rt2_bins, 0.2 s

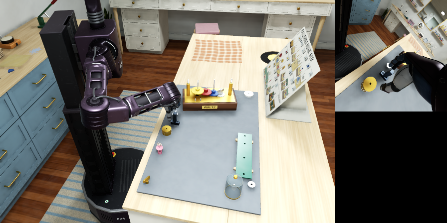R 333 -268 978, 1 1 -100, 11 99 1, 50, tips 13 8 105, 20 71 106, 5 71 105, -9 34 55, -18 33 50. Base. Camera 302 -1131 1704, 2 77 -64, 100 -6 -5

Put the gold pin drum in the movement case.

0 118 117 112 128 128 138 95 128 128 128 128 128 128 128 128 128 128 128 128 128 128 128 128 128 128
